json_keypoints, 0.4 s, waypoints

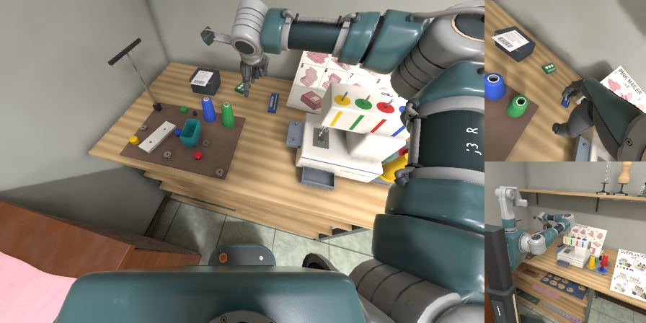R 629 -25 202, 0 0 -100, 98 -21 0, 61, tips 15 8 125, 24 85 126, 7 85 125, -10 40 66, -21 39 60. Base. Head 0 59. Camera 122 -3 542, 51 0 -86, 0 -100 0
{"arm": {"points": [629.0, -25.0, 322.3, 589.1, -16.7, 202.3, 668.9, -33.5, 202.3], "thumb": [15.4, 8.4, 124.7], "index": [24.1, 84.8, 125.5], "middle": [6.7, 85.0, 125.1], "ring": [-9.6, 40.0, 65.9], "little": [-20.9, 39.5, 59.5]}, "base": [0.0, 0.0, 0.000], "head": [-0.001, 1.027]}

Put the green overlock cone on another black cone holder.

{"arm": {"points": [644.2, 60.6, 262.1, 603.7, 68.1, 142.2, 684.1, 53.7, 141.9], "thumb": [15.5, 8.4, 124.7], "index": [24.0, 85.0, 125.5], "middle": [6.7, 85.3, 125.5], "ring": [-9.7, 40.0, 65.7], "little": [-20.6, 39.5, 59.6]}}
